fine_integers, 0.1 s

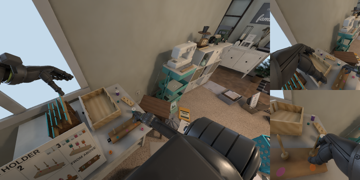R 424 -238 47, 20 39 -90, 89 -45 0, 19, tips 13 17 105, 13 61 106, 6 37 63, -9 33 56, -18 33 50. L 500 22 482, -20 -46 -87, -92 40 0, 81, tips 13 10 103, 18 -89 104, 3 -90 105, -11 -90 102, -24 -88 86. Base. Head -34 44. Camera 121 -47 716, 59 -41 -69, -56 -83 0
42375,-23777,4718,-24286,-14994,-5631,1938,1275,1703,10470,1273,6137,10589,564,3663,6264,-871,3339,5576,-1814,3255,5050,49964,2212,48223,14623,-22390,3904,8060,1264,1032,10331,1774,-8904,10425,333,-8953,10525,-1054,-9011,10210,-2363,-8788,8574,0,0,0,-5998,7663

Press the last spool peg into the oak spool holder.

42337,-23780,4697,-24353,-15065,-5410,1912,1287,1735,10469,1269,6143,10587,561,3669,6200,-877,3339,5563,-1789,3249,5057,49955,2211,48225,14622,-22386,3899,8060,1263,1028,10332,1775,-8898,10428,333,-8947,10526,-1057,-9014,10208,-2365,-8785,8576,-3,7,0,-5999,7663
